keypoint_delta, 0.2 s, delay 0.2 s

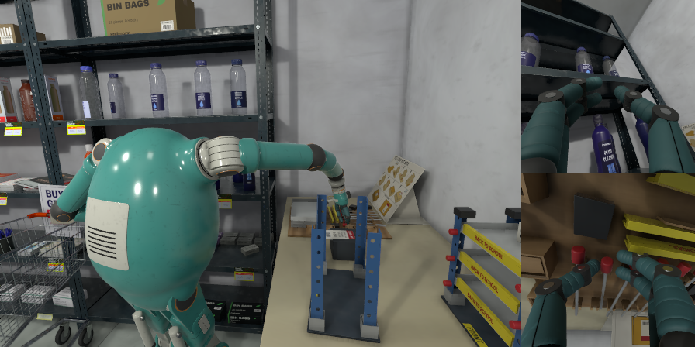R 370 503 1248, 24 97 7, -13 -4 99, 19, tips 0 -18 145, 12 19 147, -12 17 146. L -413 218 1291, 47 -83 31, 82 27 -50, 15, tips 0 17 145, 12 -15 146, -12 -15 146. Base. Camera 539, -1 21 98, 100 3 0

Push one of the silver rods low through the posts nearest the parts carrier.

R501504497501500490498500510t500493502i500500500m500508502 L500500500505501498497498503t500500500i500500500m500500500 B500500500
